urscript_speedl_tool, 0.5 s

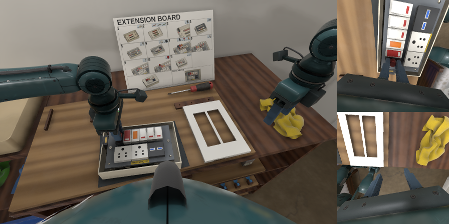R 300 344 291, 1 100 0, 87 0 49, 60. L -149 411 276, 0 100 0, 4 0 -100, 17. Base. Head 0 49. Camera 506, 0 75 66, 100 0 0

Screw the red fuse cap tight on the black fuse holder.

speedl(in_tool([0.000, 0.000, 0.000, 0.00, 0.00, 0.00]), a=5) # right
rq_move(116) # right
speedl(in_tool([-0.001, 0.000, 0.000, 0.00, 0.00, 1.97]), a=5) # left
rq_move(255) # left
set_base([0.000, 0.000, 0.000])
set_head([0.00, 0.00])
